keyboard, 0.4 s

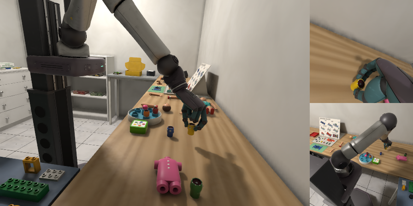R 152 239 533, 0 100 0, 84 0 -54, 22, tips 15 27 124, 24 63 126, 6 64 125, -9 40 58, -21 41 53. Base. Camera 1116, 2 29 96, 100 -6 0

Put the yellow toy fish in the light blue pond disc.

> a71 r16 w57 e7 x15 thumb 0 3 -1 index 0 -1 -1 middle 0 -2 0 ring -1 0 -1 little 0 1 -1
